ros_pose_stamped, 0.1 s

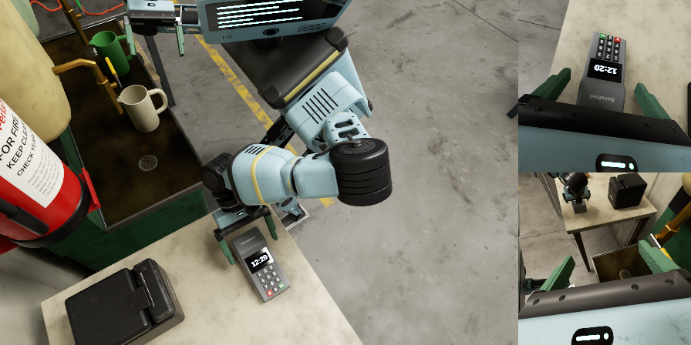R 395 -95 280, 30 79 -54, 95 -20 24, 110. L 412 412 59, 1 67 -74, 100 -2 0, 110. Camera 521 635 838, -25 -44 -86, -86 51 -1
right_pose: {position: {x: 0.3953, y: -0.0946, z: 0.2798}, orientation: {x: -0.643, y: -0.596, z: -0.432, w: 0.212}}
right_gripper: {position: 0.1100}
left_pose: {position: {x: 0.4118, y: 0.4121, z: 0.0594}, orientation: {x: -0.666, y: -0.655, z: -0.254, w: 0.251}}
left_gripper: {position: 0.1100}

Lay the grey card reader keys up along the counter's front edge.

right_pose: {position: {x: 0.3951, y: -0.0946, z: 0.2801}, orientation: {x: -0.643, y: -0.596, z: -0.432, w: 0.212}}
left_pose: {position: {x: 0.4109, y: 0.4185, z: 0.0404}, orientation: {x: -0.664, y: -0.658, z: -0.254, w: 0.248}}
